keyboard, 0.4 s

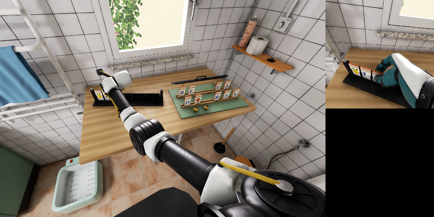R -291 485 612, -51 86 3, -2 -5 100, 7, tips 15 35 124, 24 57 126, 6 57 125, -10 43 56, -22 42 51. Base. Camera 570, 2 72 70, 100 -2 0

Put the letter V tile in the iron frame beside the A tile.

> z6 index 0 2 0 middle 0 1 0 ring 0 -1 4 little -1 0 2
